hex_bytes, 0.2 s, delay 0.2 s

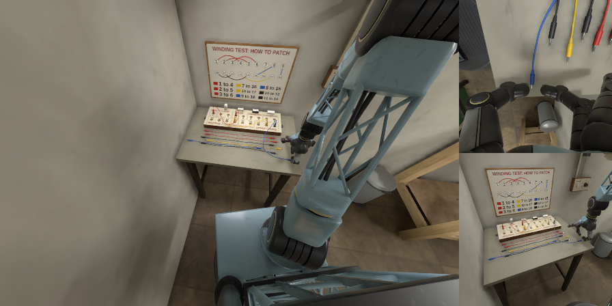R 371 741 518, 2 100 8, 18 -8 98, 19, tips 0 -23 158, 30 125 157, 0 19 160, -30 121 160. Base. Camera 786, 0 81 59, 100 0 0

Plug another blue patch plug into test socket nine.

7FE7EB8E8800800800E6E8008008008008017F480080A8018007FC7F8800800800
